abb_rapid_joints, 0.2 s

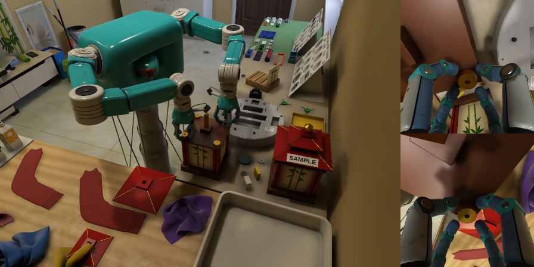R joints 85 50 -77 108 92 -84 160, 429 -156 198, 0 0 -100, 8 -100 0, 36, tips 0 -25 123, 24 0 123, 0 24 123, -24 0 123. L joints 91 19 -75 65 -90 88 -161, 512 8 198, 1 0 -100, -71 71 0, 36, tips 0 25 123, 24 0 123, 0 -25 123, -24 0 123. Torso joints 448. Base. Camera 967 -697 872, -49 57 -66, 78 63 -2
T_ROB_R: MoveAbsJ [84.7,50.3,-77.0,107.6,92.0,-84.2,159.8], vmax, fine, tool0;
T_ROB_R: g_MoveTo 35.6;
T_ROB_R: Set_thumb [0.0,-24.7,123.0];
T_ROB_R: Set_index [24.5,0.0,123.0];
T_ROB_R: Set_middle [0.0,24.3,122.7];
T_ROB_R: Set_ring [-24.4,0.0,122.8];
T_ROB_L: MoveAbsJ [90.7,18.6,-74.9,65.3,-89.8,87.9,-160.8], vmax, fine, tool0;
T_ROB_L: g_MoveTo 36.0;
T_ROB_L: Set_thumb [0.0,24.6,123.0];
T_ROB_L: Set_index [24.4,0.0,122.6];
T_ROB_L: Set_middle [0.0,-24.7,123.2];
T_ROB_L: Set_ring [-24.4,0.0,123.0];
Set_torso [448.0];
Set_base [0.0,0.0,0.0];

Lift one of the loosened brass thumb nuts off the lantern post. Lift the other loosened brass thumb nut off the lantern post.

T_ROB_R: MoveAbsJ [84.6,50.3,-77.0,107.7,92.0,-84.1,159.5], vmax, fine, tool0;
T_ROB_R: g_MoveTo 27.3;
T_ROB_R: Set_thumb [0.0,-17.7,123.0];
T_ROB_R: Set_index [20.0,0.0,123.0];
T_ROB_R: Set_middle [0.0,18.3,122.7];
T_ROB_R: Set_ring [-17.9,0.0,122.8];
T_ROB_L: MoveAbsJ [90.7,18.6,-74.9,65.4,-89.8,87.9,-160.7], vmax, fine, tool0;
T_ROB_L: g_MoveTo 27.6;
T_ROB_L: Set_thumb [0.0,17.7,123.0];
T_ROB_L: Set_index [17.9,0.0,122.6];
T_ROB_L: Set_middle [0.0,-20.2,123.2];
T_ROB_L: Set_ring [-17.4,0.0,123.0];
